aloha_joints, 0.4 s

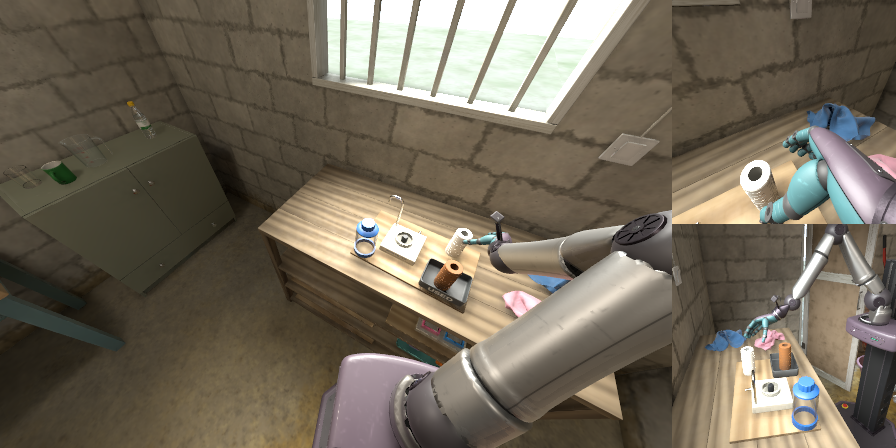R joints 46 37 21 111 5 -20 37, 589 -228 174, 59 30 -75, 45 -90 0, 88, tips 15 -4 124, 21 98 126, 4 99 126, -13 99 122, -27 96 106. Torso joints 733. Base. Camera 19 168 796, 65 13 -75, 20 -98 0
[0.805, 0.652, 0.361, 1.943, 0.087, -0.342, 0.644, 0.92, 0.015, -0.004, 0.124, 0.021, 0.098, 0.126, 0.004, 0.099, 0.126, -0.013, 0.099, 0.122, -0.027, 0.096, 0.106, 0.733, 0.000, 0.000, 0.000]

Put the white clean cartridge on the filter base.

[0.702, 0.754, 0.309, 1.877, 0.150, -0.396, 0.616, 0.82, 0.015, 0.001, 0.124, 0.021, 0.094, 0.126, 0.004, 0.095, 0.126, -0.013, 0.093, 0.122, -0.027, 0.094, 0.107, 0.733, 0.000, 0.000, 0.000]
